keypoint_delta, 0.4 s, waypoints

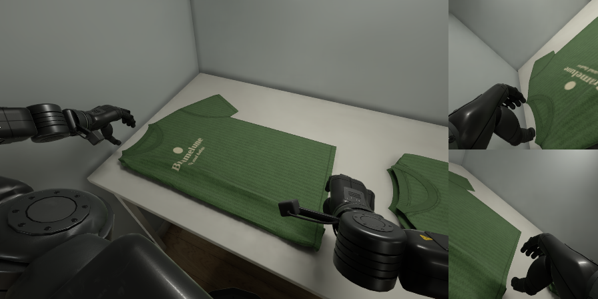R 224 445 227, 12 96 24, 41 -27 87, 55, tips 15 12 124, 21 82 126, 4 82 126, -13 83 122, -27 84 109. L -332 450 482, 3 96 27, -42 26 -87, 55, tips 15 -12 125, 21 -82 125, 4 -82 126, -13 -82 122, -27 -84 109. Base. Head 37 46. Camera 562, -2 75 67, 100 3 0

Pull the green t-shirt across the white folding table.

R573521659478495457485521469t500500500i500500500m500500500r500500500l500500500 L583515666479495457484519470t500501500i500500500m500500500r500499500l500500500 B500500500
